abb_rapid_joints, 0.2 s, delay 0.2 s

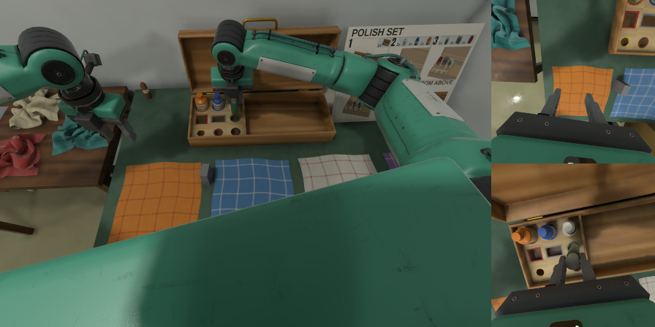R joints 67 30 -72 101 61 -98 78, 602 -109 913, 17 -4 -98, -22 -98 1, 26. L joints 92 50 -93 120 90 -88 50, 492 204 980, 0 1 -100, -34 -94 -1, 48. Torso joints 638. Base. Head -15 62. Camera 118 -16 1409, 45 -12 -88, -26 -97 0
T_ROB_R: MoveAbsJ [67.3,29.6,-72.2,101.4,61.3,-97.7,78.1], vmax, fine, tool0;
T_ROB_R: g_MoveTo 26.4;
T_ROB_L: MoveAbsJ [92.0,49.8,-93.4,120.0,89.7,-88.0,50.2], vmax, fine, tool0;
T_ROB_L: g_MoveTo 48.3;
Set_torso [637.6];
Set_base [0.0,0.0,0.0];
Set_head [-15.1,62.0];

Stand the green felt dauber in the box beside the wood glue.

T_ROB_R: MoveAbsJ [66.5,29.5,-72.6,100.9,60.4,-96.8,77.8], vmax, fine, tool0;
T_ROB_R: g_MoveTo 16.5;
